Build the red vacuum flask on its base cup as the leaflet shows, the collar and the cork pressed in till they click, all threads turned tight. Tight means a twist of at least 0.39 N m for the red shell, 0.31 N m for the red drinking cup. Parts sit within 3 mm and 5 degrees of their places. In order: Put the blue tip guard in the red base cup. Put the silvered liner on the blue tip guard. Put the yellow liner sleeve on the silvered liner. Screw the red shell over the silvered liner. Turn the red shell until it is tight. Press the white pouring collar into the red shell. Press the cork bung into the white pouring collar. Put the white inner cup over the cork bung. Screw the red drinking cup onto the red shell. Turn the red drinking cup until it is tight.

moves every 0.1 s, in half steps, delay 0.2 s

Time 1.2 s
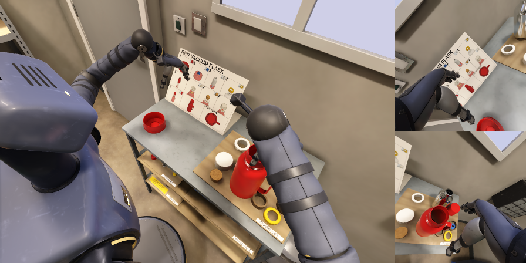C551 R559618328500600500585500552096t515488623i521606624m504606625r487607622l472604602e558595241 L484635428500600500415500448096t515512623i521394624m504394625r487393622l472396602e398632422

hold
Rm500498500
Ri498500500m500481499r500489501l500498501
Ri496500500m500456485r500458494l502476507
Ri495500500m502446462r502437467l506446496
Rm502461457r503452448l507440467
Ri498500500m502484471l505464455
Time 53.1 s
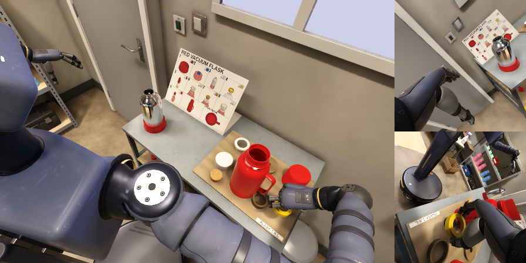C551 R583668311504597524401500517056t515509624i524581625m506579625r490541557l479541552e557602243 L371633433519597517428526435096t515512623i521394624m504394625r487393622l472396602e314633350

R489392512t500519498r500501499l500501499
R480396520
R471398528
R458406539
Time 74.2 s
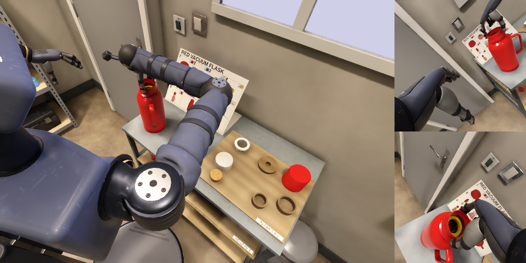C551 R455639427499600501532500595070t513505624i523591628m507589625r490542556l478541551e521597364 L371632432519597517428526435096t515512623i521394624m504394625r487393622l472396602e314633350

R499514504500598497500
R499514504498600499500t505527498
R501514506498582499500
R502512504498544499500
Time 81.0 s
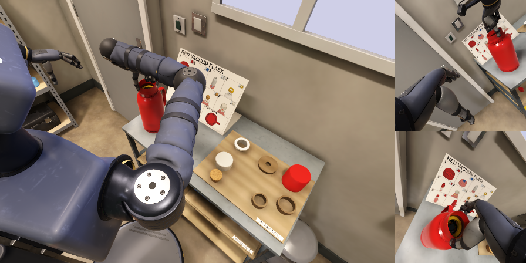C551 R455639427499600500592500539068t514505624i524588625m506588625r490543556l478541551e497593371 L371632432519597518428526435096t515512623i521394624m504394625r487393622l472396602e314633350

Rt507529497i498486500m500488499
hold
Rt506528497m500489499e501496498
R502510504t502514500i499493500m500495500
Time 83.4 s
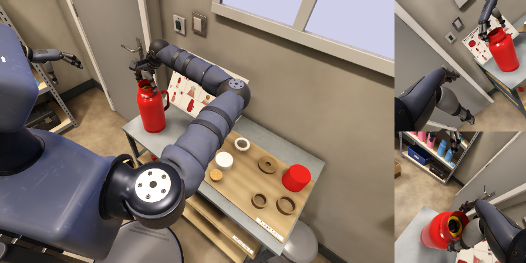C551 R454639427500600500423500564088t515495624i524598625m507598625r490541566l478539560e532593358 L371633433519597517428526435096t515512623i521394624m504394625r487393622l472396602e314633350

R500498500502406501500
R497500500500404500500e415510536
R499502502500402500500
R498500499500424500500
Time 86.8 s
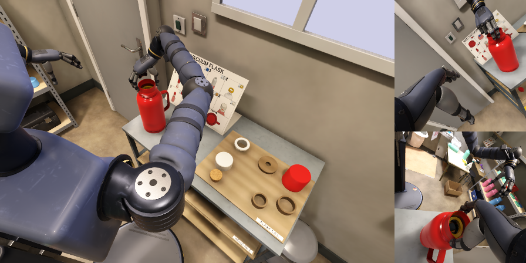C551 R454640427500600501404500471068t513504624i524587625m506588624r490541559l479540553e510600368 L371632432519597518428526435096t515512623i521394624m504394625r487393622l472396602e314632349

R503534502497596500500
R503536502497596500500
R502538501497596500500
R502538501497596500500
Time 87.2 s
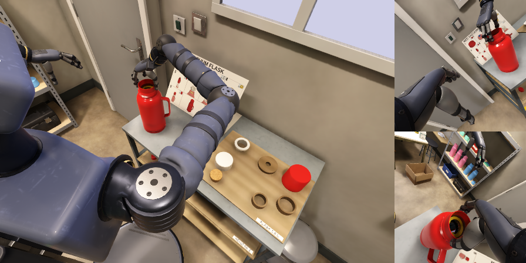C551 R454640427500600501411500546068t512505624i524588625m506588624r490542556l478541552e530600360 L371632432519597518428526435096t515512623i521394624m504394625r487393622l472396602e314632349

R503540502497596500500
R503540502497596500500
R503540502496598499500
R503540502496598499500
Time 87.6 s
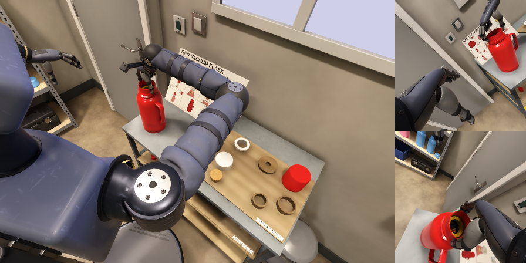C551 R454640427500600501462499593068t511505624i524588625m506588624r490542556l478541552e530594360 L371632432519597518428526435096t515512623i521394624m504394625r487393622l472396602e314632349

R503540502497596500500
R504540501498596499500
R504540501497596498500
R502540501496598499500
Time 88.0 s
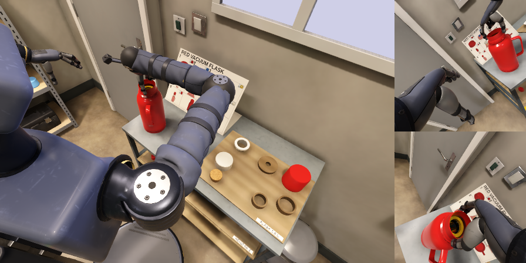C551 R454641427499600501531499595068t511505624i524588625m507589624r490542556l478541552e517594366 L371632432519597518428526435096t515512623i521394624m504394625r487393622l472396602e314632349

R502538501496598499500
R503538500496598499500
R505538496496586499500t512543492r500501499l500501499
R505536494496552499500
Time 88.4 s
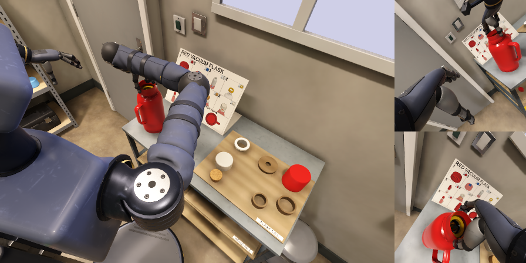C551 R454641428499600502580500560067t504507623i526588625m508590624r490542556l478541552e503596370 L371632432519597518428526435096t515512623i521394624m504394625r487393622l472396602e314632349

hold
hold
hold
R500522500497490500500t511528498i497486500m498485499e509486502
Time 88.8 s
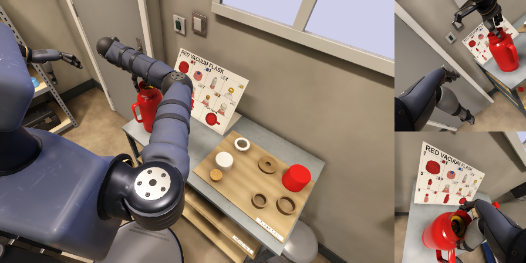C551 R454642427500600501597500526066t499508622i527587625m508590624r490543555l478542551e493597371 L371632432519597518428526435096t515512623i521394624m504394625r487393622l472396602e314632349

R499514502497478500500t503507500i499497500m500496500e518472499
R499508502498472499500t499499500i500501500m501501500e522476497
R499502502498472499500t497498499i501501500m501502500
R499500502500478500500t496498499i501502500m501503500
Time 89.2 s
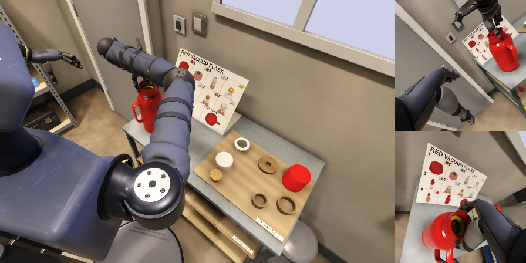C551 R454641427500600500594500534068t502507622i526589625m507591624r490543555l478542551e495594371 L371632433519597517428526435096t515512623i521394624m504394625r487393622l472396602e314632349

R497496500500484500500t500496500i500503500m500504500r500500501l500500501
R501496498500490500500t508485500i498511500m500512500r500499504l501498504
R501492498t512486501i497509501m499512501r500497505l501497504
R501474498t511492501i498506500m499506500r500498506l500499503e501478498
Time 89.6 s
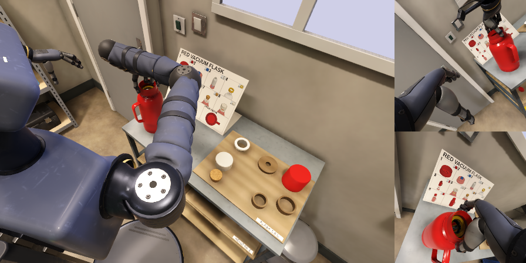C551 R454641428500600500587500550078t500501622i527593625m508596624r490542556l478542551e499591370 L371633433519597517428526435096t515512623i521394624m504394625r487393622l472396602e314633350

R507458498t507500501i499501500m499498500l500500502e508452493
R536458489500490500500t504502501i499500500m499496500e542434484
R567470478500478500500r500500502l501500502e585450474
R593486470500472500500r500500502e616476462
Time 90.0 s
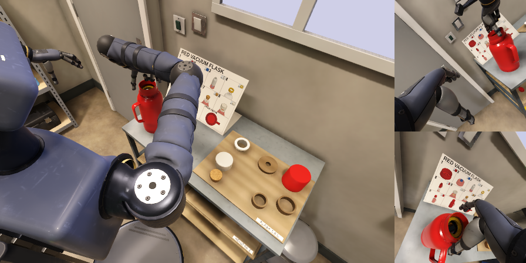C551 R455636427500600500586500551096t512490623i525602625m507604625r490540562l478540555e500586370 L371632433519597517428526435096t515512623i521394624m504394625r487393622l472396602e314633350

R602500467499468502500t501500501r500500502l500500502e623494452
R604512468499466502500r500500502l500500502e619502444
R598522469500468500500e612510437
R593534470500470500500e606530432
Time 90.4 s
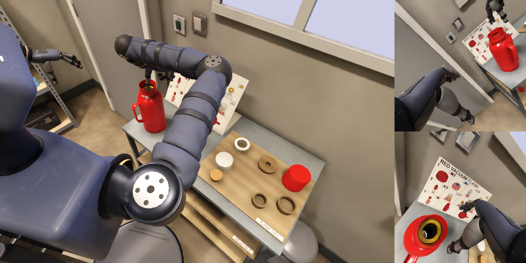C551 R475633421500600500573500569095t514491624i524602625m506602625r490540565l478540558e528580359 L371632433519597517428526435096t515512623i521394624m504394625r487393622l472396602e314633350

R591542468498472499500l501499501
R590550470498472499500
R589554472500474500500
R588556473500474500500
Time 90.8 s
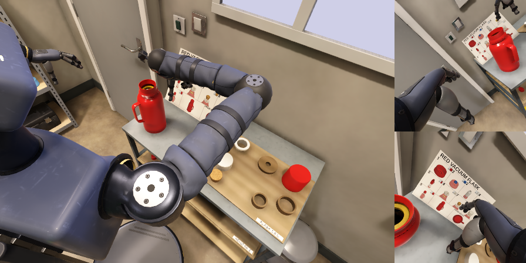C551 R495640415500600500555500583095t515492624i524602625m506602625r490540566l479539559e549586344 L371633433519597517428526435096t515512623i521394624m504394625r487393622l472396602e314633350

R586556472500472500500
R584556471500472500500e550522413
R586556472500472500500e545518414
R588554473502472501500
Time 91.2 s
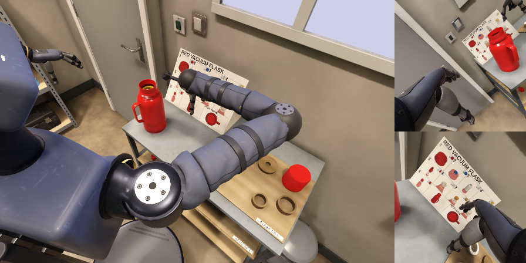C551 R514653409500600500537500593095t515492624i524602625m506602625r490540566l479539560e562593326 L371633433519597517428526435096t515512623i521394624m504394625r487393622l472396602e314633350

R588556473502472501500
R586560469500472500500
R586556472500472500500
R586556472500472500500
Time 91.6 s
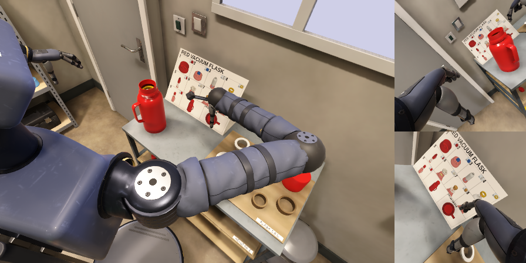C551 R530663404500600500519500598095t515492624i524602625m506602625r490540566l479539560e567596313 L371633433519597517428526435096t515512623i521394624m504394625r487393622l472396602e314632349

R585556474500474500500
R582554474500474500500
R575550476500476500500
R563544480500480500500
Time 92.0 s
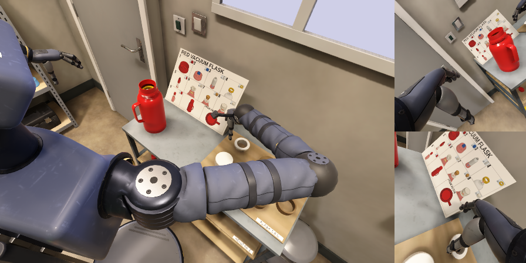C551 R550677397500600500497500600095t515492624i524602625m506602625r490540566l479539560e570599300 L371633433519597517428526435096t515512623i521394624m504394625r487393622l472396602e314632349

R549540484500484500500
R530534490501488498500
R514530495
R504518498500498500500
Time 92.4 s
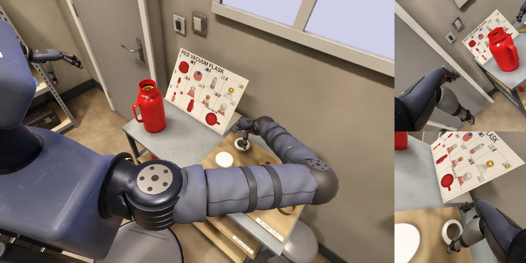C551 R563686393500600500483500599095t515492624i524602625m506602625r490540566l479539560e570602299 L371632433519597517428526435096t515512623i521394624m504394625r487393622l472396602e314632349

hold
hold
R500512500t500505500i500496500m500495500
R502526501t500506500i500495500m500494500
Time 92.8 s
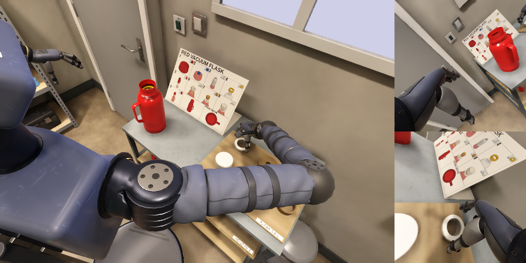C551 R564689393500600500481500598095t515492624i524602625m506602625r490540566l479539560e570603300 L371633433519597517428526435096t515512623i521394624m504394625r487393622l472396602e314632349

R502528501t500505500i500496500m500494500
R500522500t500505500i500496500m500494500
R500512500t500505500i500496500m500495500
Rt500505500i500496500m500495500
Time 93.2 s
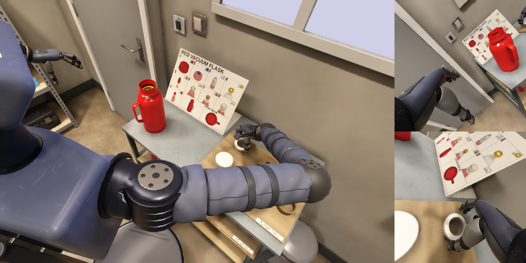C551 R564693393500600500481500598084t515498624i524597626m506596625r490540566l479539560e569605302 L371633433519597517428526435096t515512623i521394624m504394625r487393622l472396602e314632349

Rt500505500i500496500m500495500
Rt500505500i500496500m500495500
Rt500505500i500496500m500495500
Rt500499500i500496500m500500501
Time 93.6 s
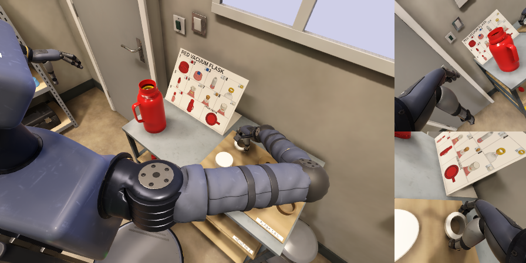C551 R564695393500600500481500598071t515504624i523591626m506589625r490540566l479539560e569605302 L371633433519597517428526435096t515512623i521394624m504394625r487393622l472396602e314632349

Rt500499500i500496500
Rt500508500i500498500m500496500
Rt501524499i500493500m500490498r500500498l500500498
Rt502536496i499486500m500484497r500500497l500500497
Rt502537494i499483499m500482496r500500497
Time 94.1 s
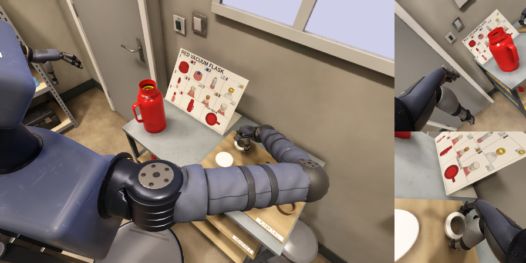C551 R564695393500600500481500598068t515505624i524588626m506588626r490540566l479539560e569605302 L371633433519597517428526435096t515512623i521394624m504394625r487393622l472396602e314632349

Ri498482498m500481496r500500497l501501497
Rr500500497
Ri498483499r500500497l501501498
Rr500500497l500500498
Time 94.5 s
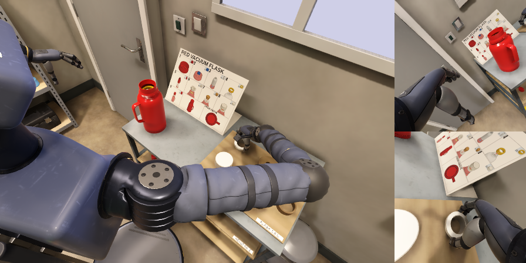C551 R564695393500600500481500598065t515507625i524587626m506588625r490540563l479539556e569605302 L371633433519597517428526435096t515512623i521394624m504394625r487393622l472396602e314632349

hold
Rr500501497l500500498
hold
R500486500
R500462500r500501499l500501499
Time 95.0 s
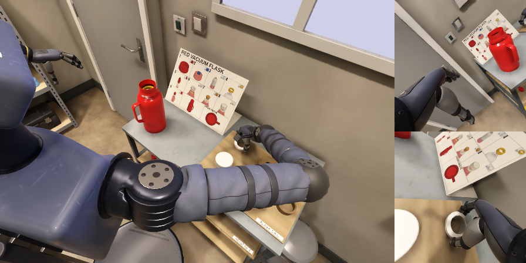C551 R564695393500600500481500598065t516507625i524587625m506588625r490540559l479540553e569605302 L371633433519597517428526435096t515512623i521394624m504394625r487393622l472396602e314632349

R488440503
R467426510
R444424518r499501499l500501499
R426430525
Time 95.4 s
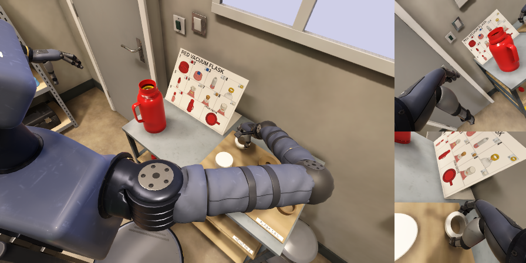C551 R564688393500600500481500598065t516507625i524587625m506588625r490541557l478541551e570603300 L371633433519597517428526435096t515512623i521394624m504394625r487393622l472396602e314632349

R415436526e500476517
R414438525
R415436526
R415438526
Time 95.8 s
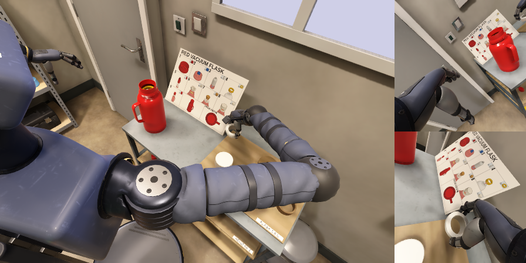C551 R547671398500600500481500598065t516507625i524587625m506588625r490542556l478542551e570597302 L371633433519597517428526435096t515512623i521394624m504394625r487393622l472396602e314632349

R414438528
R414438528
R415436526e484474551
R415438526
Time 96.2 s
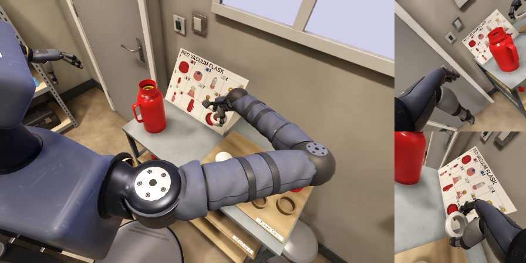C551 R531659403500600500481500598065t516507625i524587625m506588625r490542556l478542551e568595308 L371632433519597517428526435096t515512623i521394624m504394625r487393622l472396602e314632349

R415438526
R414436528
R415438526
R415438526
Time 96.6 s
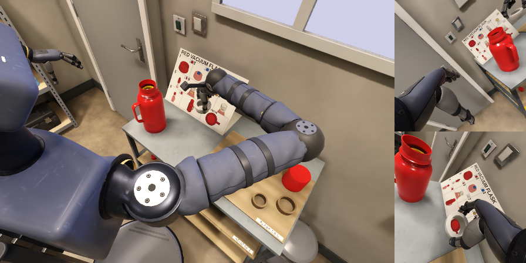C551 R510644410500600500481500598065t516507625i524587625m506588625r490542556l478542551e563588324 L371633433519597517428526435096t515512623i521394624m504394625r487393622l472396602e314633350

R412442527e456462565
R408446529e451462566
R406454529e442466567
R401468528e435474566
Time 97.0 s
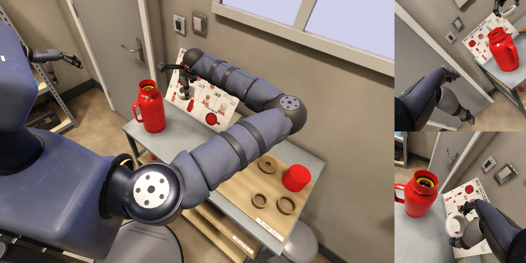C551 R494633415500600500481500598065t516507625i524587625m506588625r490542556l478542551e556583334 L371633433519597517428526435096t515512623i521394624m504394625r487393622l472396602e314632349

R402476531e429476564
R406488529
R415496526
R429502522
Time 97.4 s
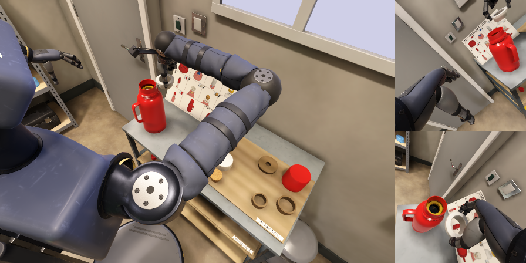C551 R470625422500600499481501598065t516507625i524587625m506588625r490542556l478542551e538576351 L371633433519597517428526435096t515512623i521394624m504394625r487393622l472396602e314632349

R447506518
R466514509
R482514504
R494508501
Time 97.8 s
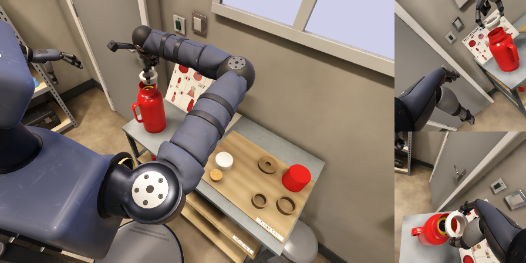C551 R457625426500600500481500598065t516507625i524587625m506588625r490542556l478542551e530576357 L371633433519597517428526435096t515512623i521394624m504394625r487393622l472396602e314632349

hold
hold
hold
R500508500
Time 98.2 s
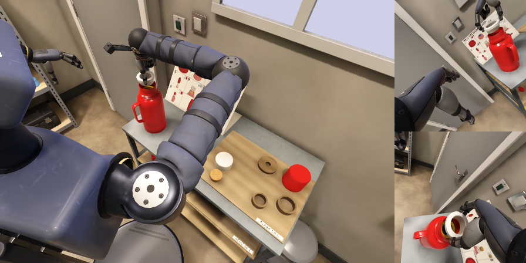C551 R455627427500600500481500598065t516507625i524587625m506588625r490542556l478542551e528577359 L371633433519597517428526435096t515512623i521394624m504394625r487393622l472396602e314632349

R501518498
R501524498
R501522498e499504502
R501520498
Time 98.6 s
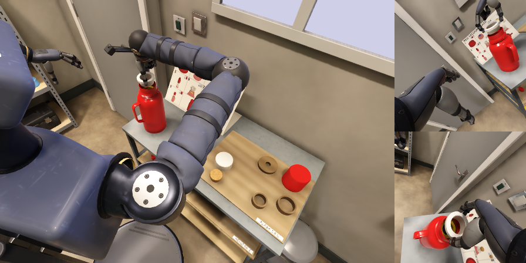C551 R455630427500600500481500598065t516507625i524587625m506588625r490542556l478542551e528579359 L371633433519597517428526435096t515512623i521394624m504394625r487393622l472396602e314632349

R498518499
R500518500
R500512500
R501506498
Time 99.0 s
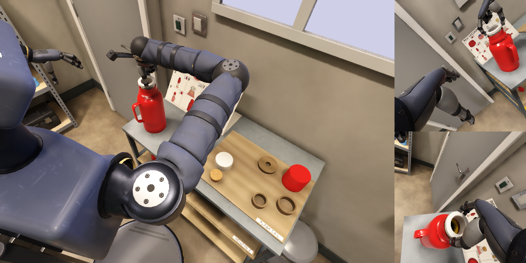C551 R455634427500600500481500598065t516507625i524587625m506588625r490542556l478542551e528580359 L371633433519597517428526435096t515512623i521394624m504394625r487393622l472396602e314632349

R501502498
hold
hold
R500504500
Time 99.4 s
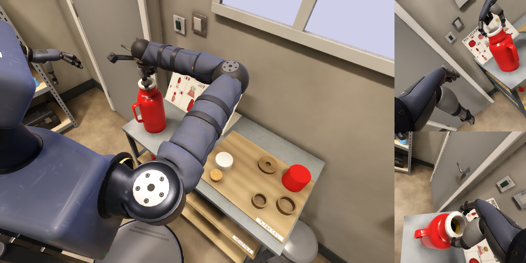C551 R455635427500600500481500598065t516507625i524587625m506588625r490542556l478542551e528580359 L371633433519597517428526435096t515512623i521394624m504394625r487393622l472396602e314632349

R500510500
R500516500
R500520500
R500522500
R502526501
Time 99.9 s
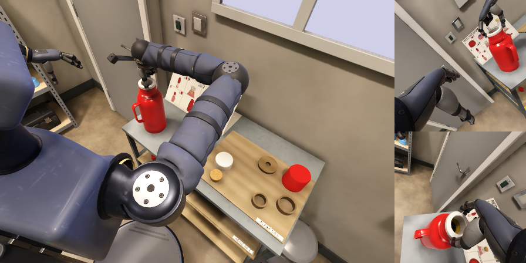C551 R455635427500600501481499598065t515507625i524587625m506587625r490542556l478542551e528581359 L371632432519597517428526435096t515512623i521394624m504394625r487393622l472396602e314632349

R502528501
hold
R500528500
R501528498
